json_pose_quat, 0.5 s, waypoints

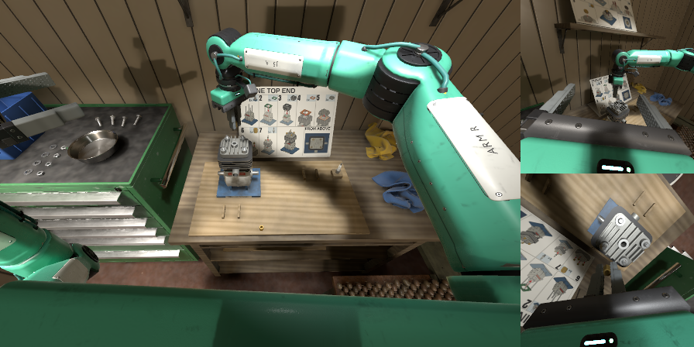R 638 107 273, 0 0 -100, -79 61 0, 12. L 416 353 481, 79 -61 -7, -61 -78 -10, 110. Base. Head 2 50. Camera 132 7 641, 64 2 -77, 4 -100 0
{"right": {"position": [0.638, 0.107, 0.273], "rotation": [0.001, -0.442, 0.897, -0.001], "gripper": 0.012}, "left": {"position": [0.416, 0.353, 0.481], "rotation": [0.188, 0.680, -0.270, 0.655], "gripper": 0.110}, "base": [0.000, 0.000, 0.000], "head": [0.041, 0.878]}

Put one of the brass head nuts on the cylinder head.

{"right": {"position": [0.637, 0.112, 0.273], "rotation": [0.002, -0.460, 0.888, 0.002], "gripper": 0.000}, "left": {"position": [0.416, 0.352, 0.481], "rotation": [0.188, 0.680, -0.271, 0.655]}}
